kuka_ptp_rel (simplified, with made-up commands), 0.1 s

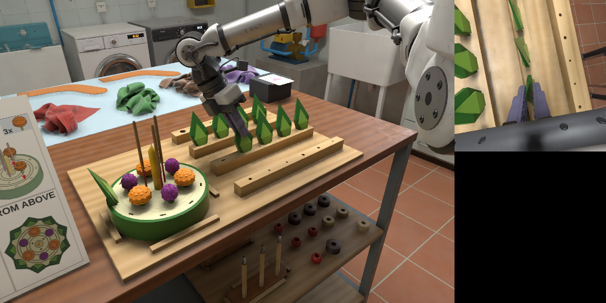R joints 44 104 -108 96 -79 98 -45, 708 -64 928, -29 -36 -89, -95 -1 31, 11. Torso joints 678. Base. Camera 153 367 1273, 71 -50 -50, -59 -81 -3

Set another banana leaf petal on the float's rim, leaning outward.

PTP_REL {A1 0.32, A2 1.02, A3 0.94, A4 0.46, A5 0.48, A6 0.69, A7 -0.92}
GRIP(0.0)
